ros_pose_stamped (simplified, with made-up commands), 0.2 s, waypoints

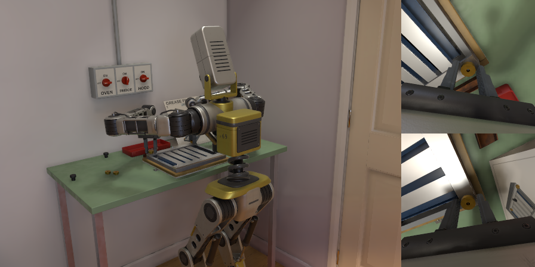R 439 -147 60, 0 0 -100, 98 -22 0, 35. L 446 120 60, 0 0 -100, 77 64 0, 35. Base. Camera -1125 1067 652, 75 -61 -27, -64 -77 -3
right_pose: {position: {x: 0.4393, y: -0.1466, z: 0.0603}, orientation: {x: -0.780, y: -0.625, z: 0.000, w: 0.000}}
right_gripper: {position: 0.0350}
left_pose: {position: {x: 0.4465, y: 0.1195, z: 0.0595}, orientation: {x: -0.422, y: -0.907, z: 0.001, w: 0.001}}
left_gripper: {position: 0.0350}
base: {forward: 0.0000, left: 0.0000, turn_left: 0.000}

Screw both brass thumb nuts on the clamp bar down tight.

right_pose: {position: {x: 0.4393, y: -0.1466, z: 0.0605}, orientation: {x: -0.650, y: -0.760, z: 0.000, w: 0.000}}
right_gripper: {position: 0.0410}
left_pose: {position: {x: 0.4465, y: 0.1194, z: 0.0598}, orientation: {x: -0.250, y: -0.968, z: 0.002, w: 0.001}}
left_gripper: {position: 0.0410}
base: {forward: -0.0002, left: 0.0000, turn_left: 0.000}
